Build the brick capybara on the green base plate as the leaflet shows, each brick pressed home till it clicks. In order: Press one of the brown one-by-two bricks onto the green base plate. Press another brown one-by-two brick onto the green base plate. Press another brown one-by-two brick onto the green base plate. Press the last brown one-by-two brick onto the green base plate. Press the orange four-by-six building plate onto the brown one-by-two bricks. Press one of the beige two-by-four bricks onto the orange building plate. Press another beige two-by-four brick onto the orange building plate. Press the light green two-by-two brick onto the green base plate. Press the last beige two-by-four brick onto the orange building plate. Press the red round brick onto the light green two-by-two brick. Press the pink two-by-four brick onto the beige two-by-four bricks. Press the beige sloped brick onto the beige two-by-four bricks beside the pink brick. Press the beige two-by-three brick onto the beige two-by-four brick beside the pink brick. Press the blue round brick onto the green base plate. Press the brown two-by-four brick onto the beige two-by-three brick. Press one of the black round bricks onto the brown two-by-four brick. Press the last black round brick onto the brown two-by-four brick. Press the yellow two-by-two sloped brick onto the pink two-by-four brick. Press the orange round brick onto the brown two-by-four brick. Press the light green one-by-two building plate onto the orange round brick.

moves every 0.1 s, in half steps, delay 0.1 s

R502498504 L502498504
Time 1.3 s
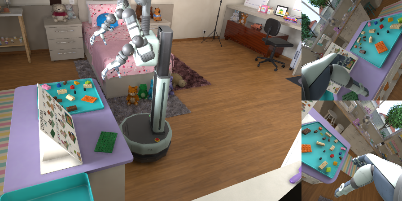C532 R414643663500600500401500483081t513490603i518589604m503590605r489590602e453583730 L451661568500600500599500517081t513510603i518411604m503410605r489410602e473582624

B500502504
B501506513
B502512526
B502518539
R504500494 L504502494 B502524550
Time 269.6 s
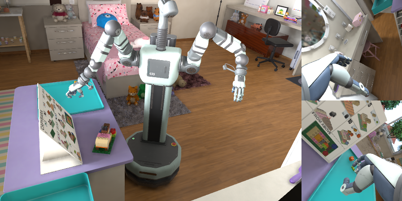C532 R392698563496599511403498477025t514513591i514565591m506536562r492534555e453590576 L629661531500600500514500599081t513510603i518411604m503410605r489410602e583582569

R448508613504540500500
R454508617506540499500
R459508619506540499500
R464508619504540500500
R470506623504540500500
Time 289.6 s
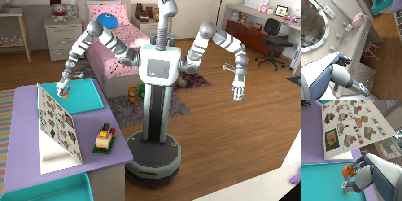C532 R379697566500600500456500410016t514519591i514558591m506537554r492534548e427595592 L629661531500600500514500599081t513510603i518411604m503410605r489410602e583582569

R624480468501442497500
R617484449502442499500
R608488433502442499500r500501499
R596494417501444497500
R583498405499444498500
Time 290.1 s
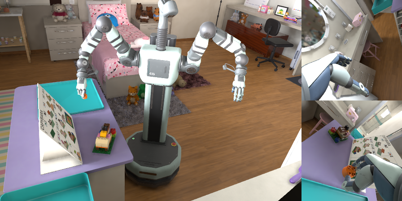C532 R412692554499600500510500401016t514519591i514558591m506538553r491535547e440588587 L629661531500600500514500599081t513510603i518411604m503410605r489410602e583582569

R575498398499444498500
R574498394499444498500
R572500395499444498500
R571500398500446500500
R567500404498454501500
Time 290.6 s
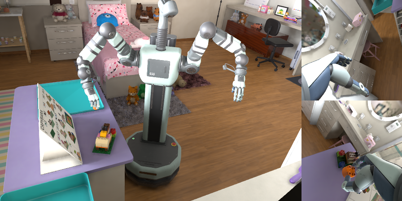C532 R433691525500600500560500420016t514519591i514558591m506538553r491536547e446595574 L629661531500600500514500599081t513510603i518411604m503410605r489410602e583582569

R559502414497464499500
R547506431499478498500
R535508448499488498500
R520510468
R510510484
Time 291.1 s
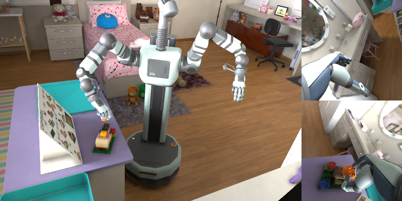C532 R448693503501600500581500442016t514519591i514558591m506538553r491536547e448605562 L629661531500600500514500599081t513510603i518411604m503411605r489410602e583582569

R505506496
hold
hold
hold
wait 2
R497498504
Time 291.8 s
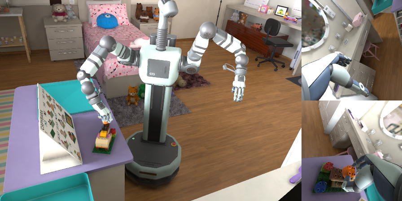C532 R449694501501600500581499442016t514519591i514558591m506538553r491536547e448607561 L629661531500600500514500599081t513510603i518411604m503410605r489410602e583582569

hold
R497500504
hold
hold
R502506499
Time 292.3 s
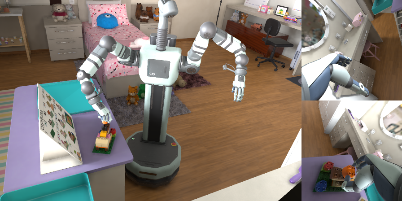C532 R448694501501600500581499442016t514519591i514558591m506538553r491536547e448607561 L629661531500600500514500599081t513510603i518411604m503410605r489410602e583582569

R505516496500502500500
R503522496
R502524499499502498500
R500518500
R499508498
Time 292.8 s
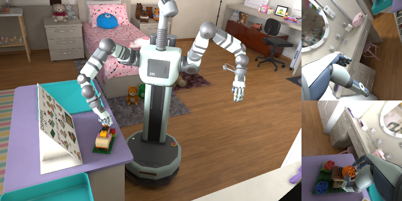C532 R449700500501600500580499441016t514519591i514558591m506538553r491536547e447610559 L629661531500600500514500599081t513510603i518411604m503410605r489410602e583582569

hold
R501500502
R499502503
R499502503
hold
